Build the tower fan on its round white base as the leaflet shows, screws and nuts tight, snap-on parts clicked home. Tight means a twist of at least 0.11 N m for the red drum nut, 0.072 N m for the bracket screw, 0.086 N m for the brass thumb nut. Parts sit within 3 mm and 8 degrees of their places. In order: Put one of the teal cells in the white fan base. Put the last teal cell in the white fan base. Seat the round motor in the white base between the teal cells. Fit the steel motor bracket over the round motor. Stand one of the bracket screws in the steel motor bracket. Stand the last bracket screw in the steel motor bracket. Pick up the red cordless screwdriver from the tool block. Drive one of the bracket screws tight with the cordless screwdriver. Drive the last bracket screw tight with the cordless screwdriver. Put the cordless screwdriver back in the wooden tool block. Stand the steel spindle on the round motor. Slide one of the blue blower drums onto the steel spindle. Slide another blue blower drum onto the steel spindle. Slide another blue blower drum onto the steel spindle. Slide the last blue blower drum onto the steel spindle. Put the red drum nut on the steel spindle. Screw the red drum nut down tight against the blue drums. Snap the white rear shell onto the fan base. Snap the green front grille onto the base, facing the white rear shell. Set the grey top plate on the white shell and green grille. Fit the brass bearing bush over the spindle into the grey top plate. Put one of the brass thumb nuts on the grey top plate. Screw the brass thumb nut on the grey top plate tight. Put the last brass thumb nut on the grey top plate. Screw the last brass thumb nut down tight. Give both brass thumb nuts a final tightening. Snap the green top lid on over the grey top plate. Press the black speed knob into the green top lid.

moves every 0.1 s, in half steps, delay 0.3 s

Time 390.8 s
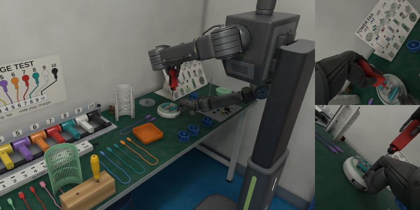C529 R542687569463586535438449560000t517537567i514542605m505537563r491534556l481532550e641631532 L535639588501600499544499410035t514485605i518436605m504437605r490437602l477441592e510584500

Ri499507501 L498498500
hold
Ri499508501
hold
hold
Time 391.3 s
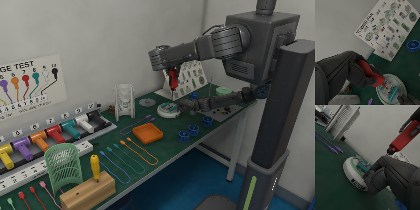C529 R542687569463586535438449560000t517537567i514542605m505537563r491534556l481532550e641631532 L535639588501600499544499410035t514485605i517436605m504437605r490437602l477441592e510585500

L498498500
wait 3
L500500502
L500506502
L500510500
L498512500
L498512500
L498512500
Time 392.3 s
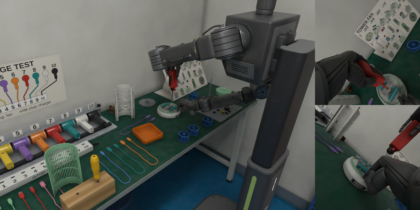C529 R542687569463586535438449560000t517537567i514543605m505537563r491534556l481532550e641631532 L535639588501600499544499410035t514485605i517436605m504437605r490437602l477441592e510585500

L500514500
hold
hold
R497514506i499507501 L498508502
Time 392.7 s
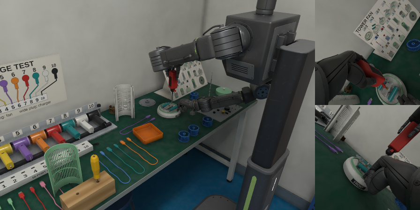C529 R542687569463586535438449560000t517537567i514543605m505537563r491534556l481532550e641631532 L535641588501600499544499410035t514485604i517436605m504437605r490437602l477441592e511585500

Ri499507501
Ri499507501
Ri499507501 L496508502
Ri499506501
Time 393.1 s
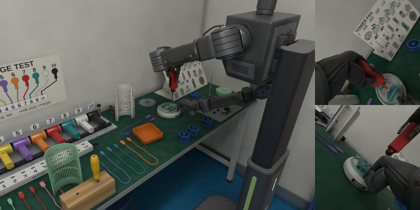C529 R542687569463586535438449560000t517537567i514543605m505537563r491534556l481532550e641631532 L535641588501600499544499410035t514485604i517436605m503437605r490437602l477441592e511586500

Ri499506501 L496510502t501457480
Ri499506501
Ri499506501 Lt496457480
Ri499506501
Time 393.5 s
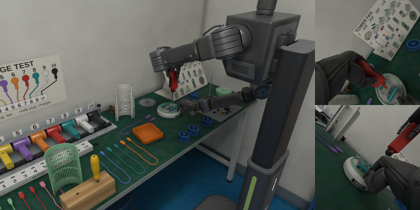C529 R542688569463586535438449560000t517537567i514543605m505537563r491534556l481532550e641631532 L535642588501600499544499410035t516484605i516436605m503437605r490439602l477441592e511586500

Ri499506501 Lt490458480i502529491m501511497r500502500
Lt487459480r499504499
Ri499505501 L502510500t484460480i504530490m502510497
hold
